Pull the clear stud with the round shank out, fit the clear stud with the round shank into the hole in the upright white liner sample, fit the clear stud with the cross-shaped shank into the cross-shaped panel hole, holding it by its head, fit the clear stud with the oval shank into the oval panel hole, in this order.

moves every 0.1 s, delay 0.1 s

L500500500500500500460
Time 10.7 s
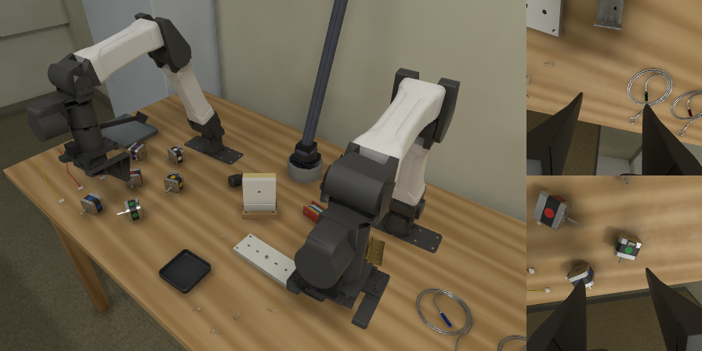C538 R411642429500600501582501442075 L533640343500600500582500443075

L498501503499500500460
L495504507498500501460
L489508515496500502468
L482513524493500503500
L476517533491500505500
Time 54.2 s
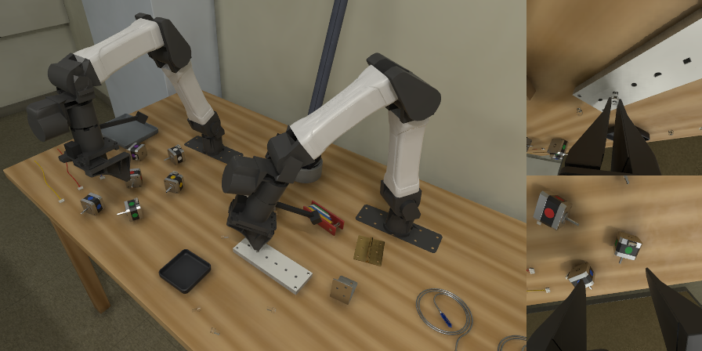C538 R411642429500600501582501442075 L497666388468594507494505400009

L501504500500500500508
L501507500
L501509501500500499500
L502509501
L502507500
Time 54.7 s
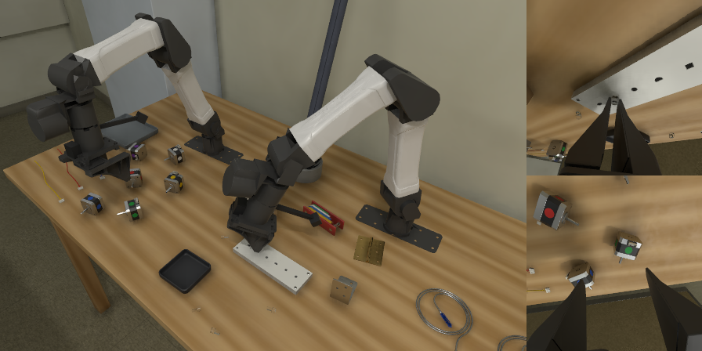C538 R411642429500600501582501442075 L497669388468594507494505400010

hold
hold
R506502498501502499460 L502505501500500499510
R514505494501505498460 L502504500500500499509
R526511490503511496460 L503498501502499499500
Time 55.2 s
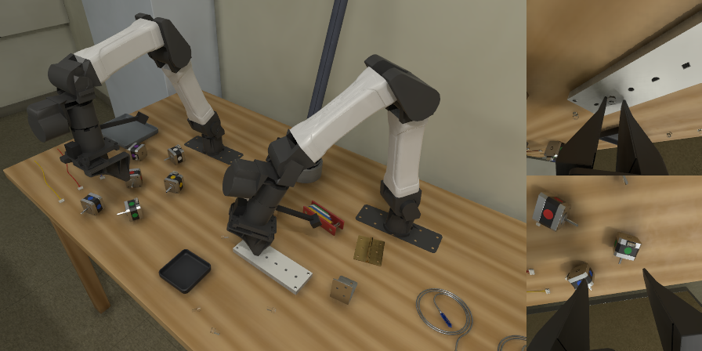C538 R412642428500600501581500441057 L497669387467594505494504400019

R538516486505516494472 L505491498
R547520484506520492500 L509484490502497497500
R552521482507521492500 L513479480501494496500
R554521481507522491500 L519478468502490495500
R555521480507522491500 L525478459503487493500
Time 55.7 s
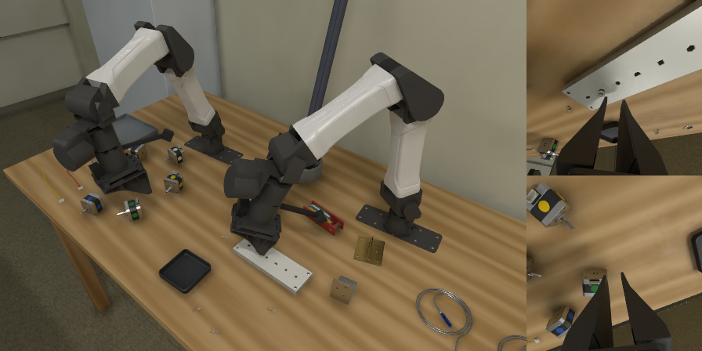C538 R434651420514599509559499419017 L502662380472596505502506400018

R554521480507522492500 L529478455503485492500
R554521480507522492500 L530479454504484491500
R553521480507523491500 L530480455504485491500
R553521480507523491500 L528481457504487492500
R551520481507521492500 L523486467503490494500
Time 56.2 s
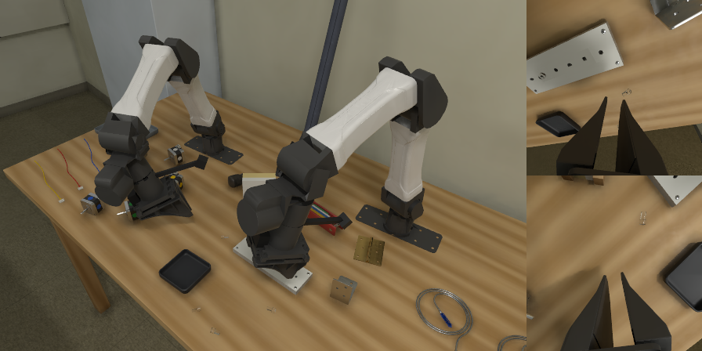C538 R459661411532594511526502403017 L515652359484599505528509404018

R547518483506519493500 L516491478502493496500
R536513487504515494500 L508496489
R524509491503510496500
R512505495502505498500
R505502499501502499500
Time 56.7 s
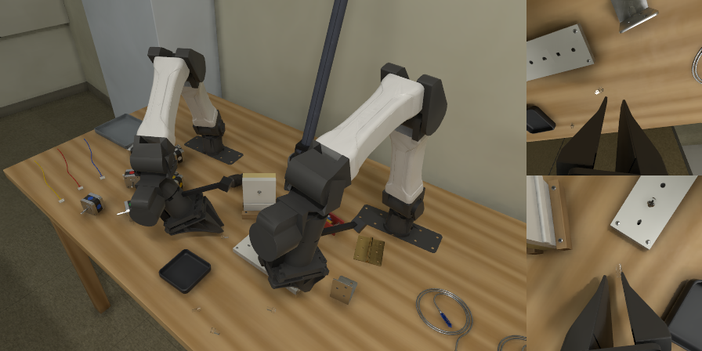C538 R473666405541591509506507400017 L519650354487599506534510407018

R502501500
hold
hold
R499502499500501500500
R498504498
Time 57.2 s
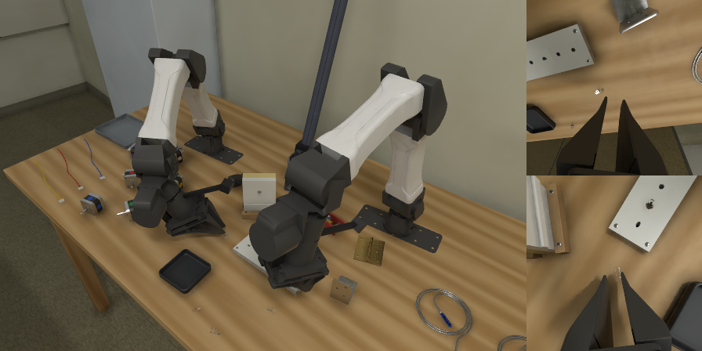C538 R474667405542591509505508400017 L519650354487599506534510407018

R498508497501501500500
R498510498501501501500
R499510498501501501500
R499508499
hold
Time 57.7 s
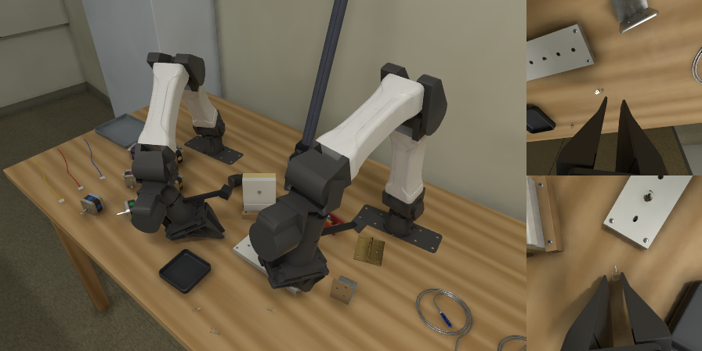C538 R473670404541591510504509400017 L519650354487599506534510407018

hold
hold
R500501500500500500482
hold
hold
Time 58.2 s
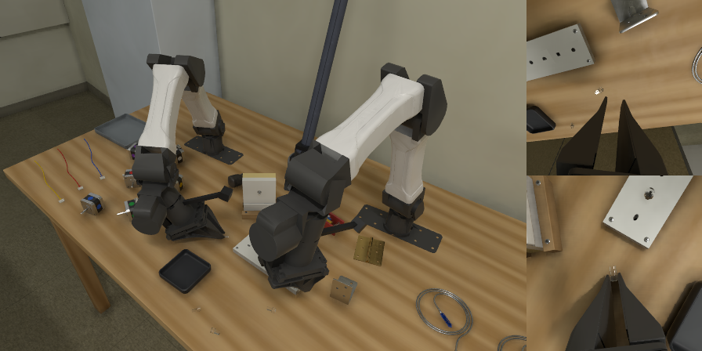C538 R473671404541591510504509400009 L519650354487599506534510407018

hold
R500499499499499501500
R501494498499497502500
R502488495497492506500
R503483491494486510500
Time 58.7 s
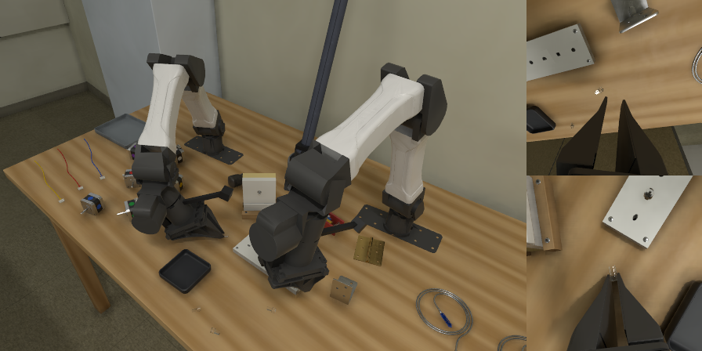C538 R473669404539591510506508401009 L519650354487599506534510407018

R504483487492481514500
R504485485492478516500
R504488485492477517500
R504491485492477517500
R504494484492477517500
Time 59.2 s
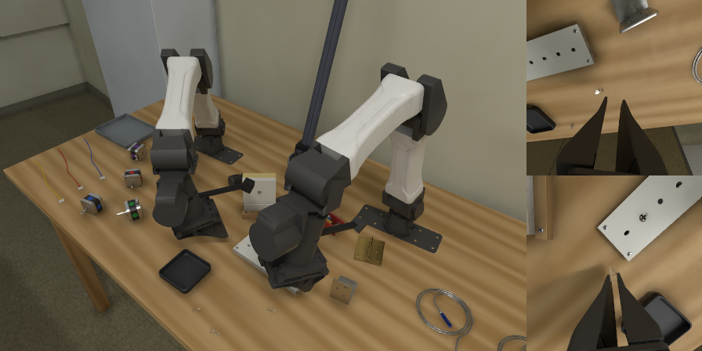C538 R475662396511599506540501408009 L519650354487599506534510407018

R504497484492477517500
R504500484492477518500
R505503484492477518500
R505506485493479516500
R505510487494483513500
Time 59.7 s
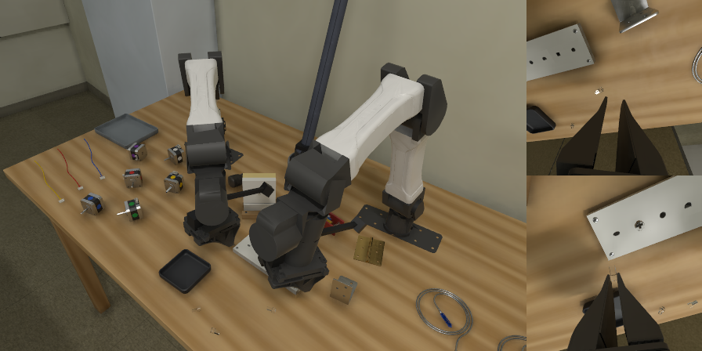C538 R477662389483598492570506429009 L519650354487599506534510407018

R504513492496488509500
R503513497498494505500
R502509500499497502500
hold
hold
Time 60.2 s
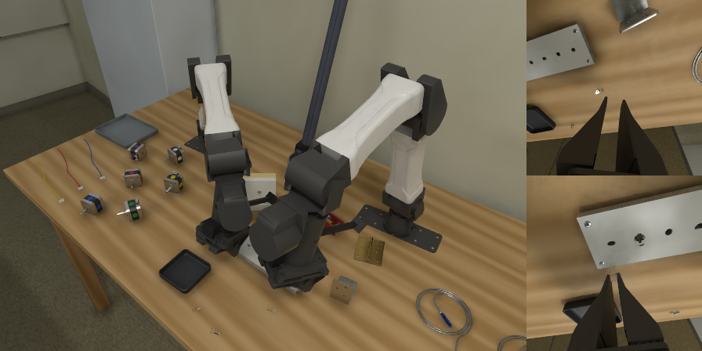C538 R479667387476596485577509436009 L519650354487599506534510407018

hold
R498502500500500500509
R497503500
R500503502
R503502504501500499500
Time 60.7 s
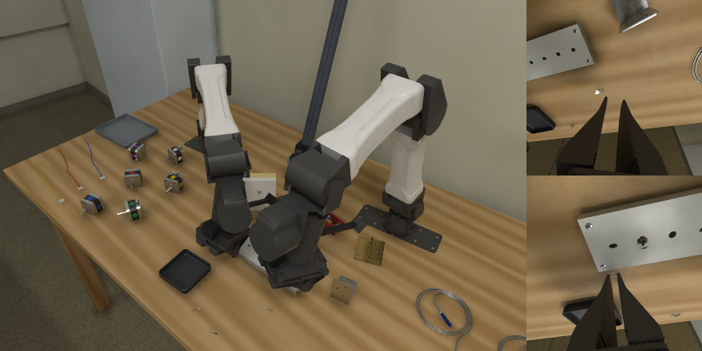C538 R478668387476596485577509436009 L519650354487599506534510407018

R504501506502500498500
R504501508503499498500
R504500509503499499500
R504499510
R505498511504500499500
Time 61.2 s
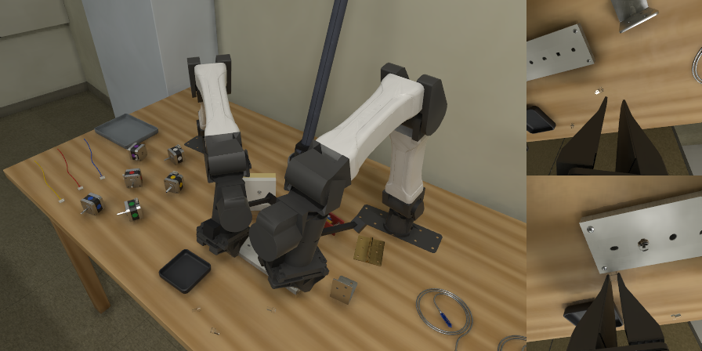C538 R479667388477596485577509437009 L519650354487599506534510407018

R506497512
R506496513
R505497512503500499509
hold
R503499508
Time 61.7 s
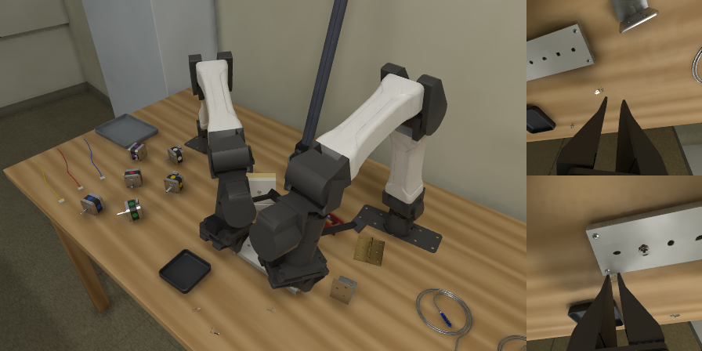C538 R480666390476596486577510437010 L519650354487599506534510407018

hold
hold
hold
hold
R500496503502501499490
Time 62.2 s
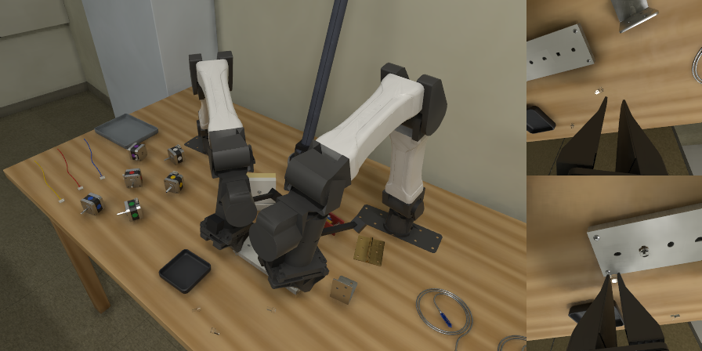C538 R480666390476596486577510437009 L519650354487599506534510407018

R498493501
R500487499501499499500
R505483500500498499500
R508479503501497498500
R511479508502496498500
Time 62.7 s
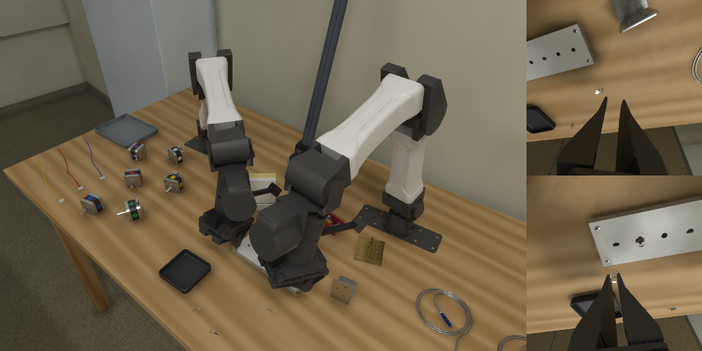C538 R481661390477596487577510437009 L519650354487599506534510407018

R514488510502495498500
R515501510501495498500
R512511509501496498500
R508515507
R504513504
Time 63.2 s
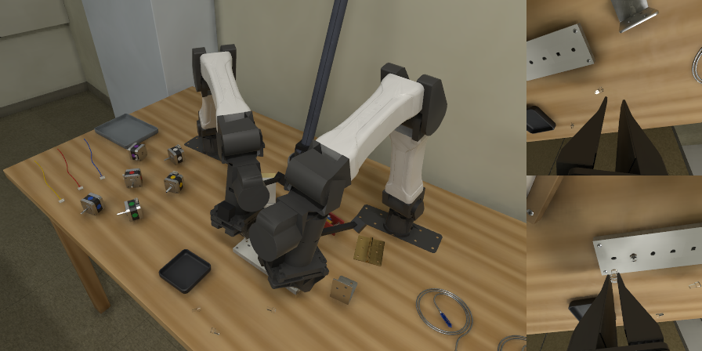C538 R486661394481597487582509443009 L519650354487599506534510407018

R502509502
hold
R501501500
hold
hold
